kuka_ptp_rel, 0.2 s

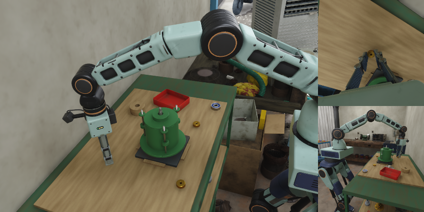R joints -25 55 -9 59 8 67 -24, 635 228 62, 0 -1 -100, 66 -75 1, 26. Torso joints 375. Base. Camera 203 735 683, 35 -75 -57, -92 -37 -7

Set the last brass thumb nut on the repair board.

PTP_REL {A1 -0.07, A2 1.55, A3 0.06, A4 -0.38, A5 0.15, A6 -1.21, A7 1.13}
GRIP(13.2)
